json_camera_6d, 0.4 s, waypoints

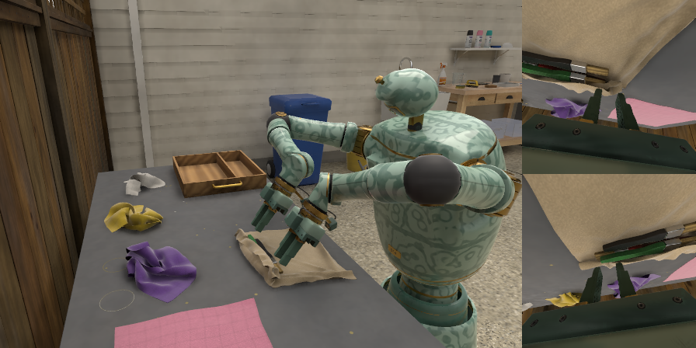R -10 150 1085, -56 82 9, 33 32 -89, 25. L 53 207 923, -56 82 10, 31 32 -90, 25. Base. Camera 563, 0 -94 -33
{"right": {"position": [-0.010, 0.150, 1.085], "rotation": [0.760, 0.468, 0.450, 0.330, 0.319, -0.888], "gripper": 0.025}, "left": {"position": [0.053, 0.207, 0.923], "rotation": [0.766, 0.473, 0.435, 0.312, 0.319, -0.895], "gripper": 0.025}, "base": [0.000, 0.000, 0.000]}

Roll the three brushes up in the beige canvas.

{"right": {"position": [-0.007, 0.135, 1.081], "rotation": [0.819, 0.375, 0.434, 0.329, 0.313, -0.891], "gripper": 0.025}, "left": {"position": [0.056, 0.193, 0.920], "rotation": [0.823, 0.379, 0.423, 0.312, 0.320, -0.895], "gripper": 0.025}, "base": [0.000, 0.000, 0.000]}
